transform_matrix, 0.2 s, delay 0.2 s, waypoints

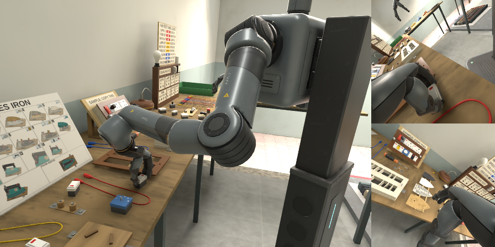R 540 -302 231, -2 0 -100, 94 34 -2, 96, tips 17 -13 122, 29 106 123, 6 107 125, -18 107 121. L 311 381 32, 0 0 -100, -39 92 0, 42, tips 17 -16 124, 26 -74 125, 6 -74 125, -13 -40 66. Base. Camera -320 778 463, 70 -65 -30, -67 -74 6
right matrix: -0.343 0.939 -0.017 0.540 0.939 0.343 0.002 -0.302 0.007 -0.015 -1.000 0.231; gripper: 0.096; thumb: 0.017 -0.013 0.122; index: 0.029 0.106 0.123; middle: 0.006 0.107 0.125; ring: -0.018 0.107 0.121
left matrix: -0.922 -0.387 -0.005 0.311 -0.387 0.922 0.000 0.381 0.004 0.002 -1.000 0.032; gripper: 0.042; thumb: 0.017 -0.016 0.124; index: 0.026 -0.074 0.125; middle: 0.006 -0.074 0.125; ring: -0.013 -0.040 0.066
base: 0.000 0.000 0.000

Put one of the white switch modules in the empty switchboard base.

right matrix: -0.355 0.935 -0.012 0.539 0.935 0.355 -0.005 -0.303 0.000 -0.013 -1.000 0.231; index: 0.029 0.106 0.124; middle: 0.006 0.106 0.125
left matrix: -0.922 -0.387 -0.005 0.316 -0.387 0.922 0.015 0.375 -0.001 0.016 -1.000 0.091; gripper: 0.026; thumb: 0.019 -0.037 0.120; index: 0.025 -0.065 0.123; middle: 0.006 -0.065 0.122; ring: -0.013 -0.040 0.059
